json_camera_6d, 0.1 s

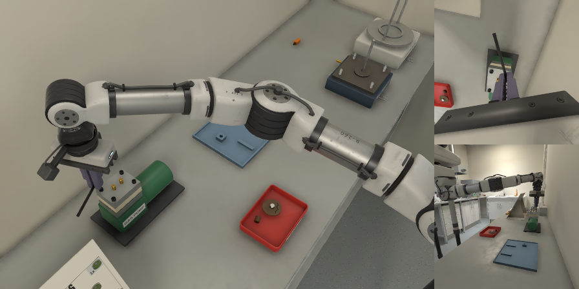R -255 79 847, -1 66 75, -97 -19 15, 4. Base. Camera 866, 3 -66 -75
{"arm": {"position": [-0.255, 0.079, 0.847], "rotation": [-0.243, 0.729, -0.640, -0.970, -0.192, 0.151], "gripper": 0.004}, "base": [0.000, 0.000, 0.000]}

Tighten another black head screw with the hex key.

{"arm": {"position": [-0.255, 0.082, 0.850], "rotation": [-0.192, 0.738, -0.647, -0.981, -0.153, 0.117], "gripper": 0.000}, "base": [0.000, 0.000, 0.000]}
